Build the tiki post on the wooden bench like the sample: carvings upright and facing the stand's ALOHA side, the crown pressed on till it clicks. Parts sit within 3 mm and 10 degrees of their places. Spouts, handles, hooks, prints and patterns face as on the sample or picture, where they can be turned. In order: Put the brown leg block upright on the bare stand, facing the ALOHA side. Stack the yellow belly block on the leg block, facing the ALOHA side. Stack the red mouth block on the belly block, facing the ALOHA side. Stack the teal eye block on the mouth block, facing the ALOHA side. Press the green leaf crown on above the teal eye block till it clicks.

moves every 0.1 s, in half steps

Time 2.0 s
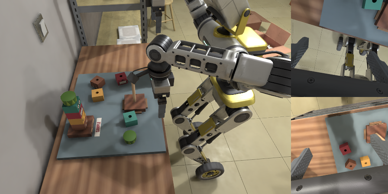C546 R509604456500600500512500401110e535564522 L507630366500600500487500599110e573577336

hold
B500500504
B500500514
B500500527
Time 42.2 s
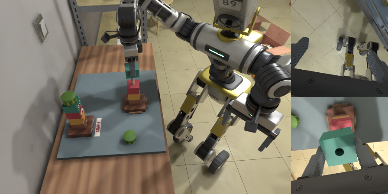C546 R483628408500600500487500599052e488579480 L568630332500600500434500575110e640577344

R498508508500516500500
hold
hold
hold
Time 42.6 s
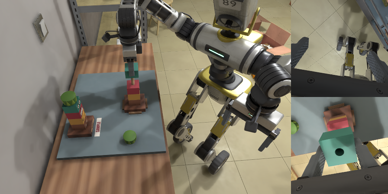C546 R483629409500600500495500600052e488579481 L568630331500600500434500575110e640577344

R498506499
R498512499500502500500
R500516500
R500520500
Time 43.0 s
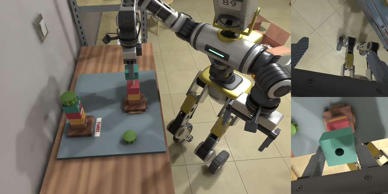C546 R482631409500600500495500600052e487580481 L568630331500600500434500575110e640577344

R500528500
R500536500e496506503
R499542502
R500542500
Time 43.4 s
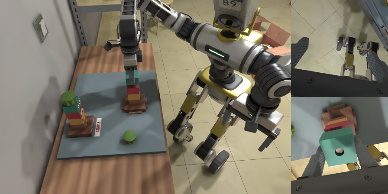C546 R482639409500600500495500600052e486582482 L568630331500600500434500575110e640577344

R498532499
R500520500
R500510500
hold
hold
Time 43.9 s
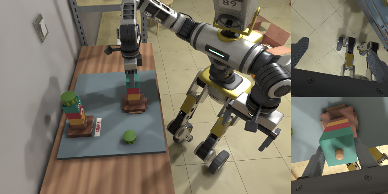C546 R482643409500600500495500600052e485583481 L568630332500600500434500575110e640577344

R500504500500500500526
hold
hold
hold
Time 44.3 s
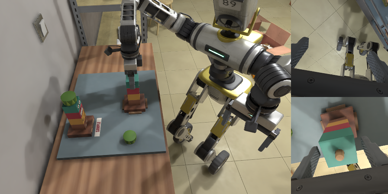C546 R482643409500600500495500600078e485583481 L568630332500600500434500575110e640577344

hold
hold
R500490500
R500478500
R498458495499498502500
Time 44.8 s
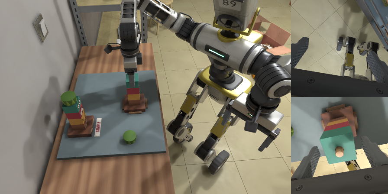C546 R482641409500600500495500600078e486583482 L568630331500600500434500575110e640577344

R495444484
R492448462500500504500
R492462442501500507500
R491490421500500509500
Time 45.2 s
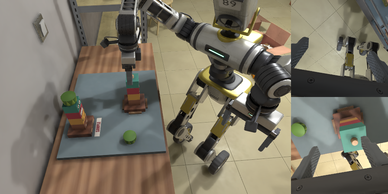C546 R481630400496600499495500600078e489579474 L568630332500600500434500575110e640577344

R491516412499500511500
R492544415499498511500
R496564421499498511500
R495576426499500511500e513528426
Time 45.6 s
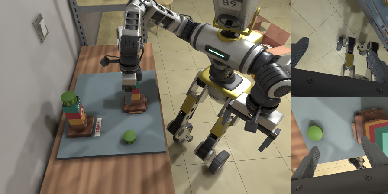C546 R479640382488599499494500600078e491583456 L568630332500600500434500575110e640577344

R496578428498500508500e516534430
R497580431498500508500
R497580436498500508500
R497570445498500508500
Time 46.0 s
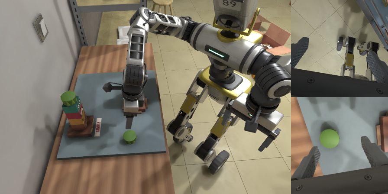C546 R479657367483599499494500600078e495592441 L568630331500600500434500575110e640577344

R499558454498500508500
R499540468
R498524481
R497510492499500502500
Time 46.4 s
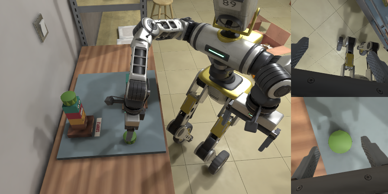C546 R478665361480598498494500600078e498599433 L568630331500600500434500575110e640577344

hold
hold
hold
R500512500
